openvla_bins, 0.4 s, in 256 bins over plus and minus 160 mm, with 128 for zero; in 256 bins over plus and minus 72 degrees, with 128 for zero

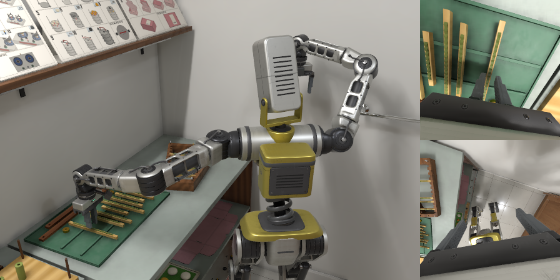R 375 -215 1702, 1 91 42, 100 -4 6, 110. L -448 313 1473, 1 91 42, -41 39 -83, 21. Base. Camera 960, -1 -91 -42

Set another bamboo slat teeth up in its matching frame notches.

128 128 128 128 128 128 255 126 142 137 128 128 128 48 128 128 128
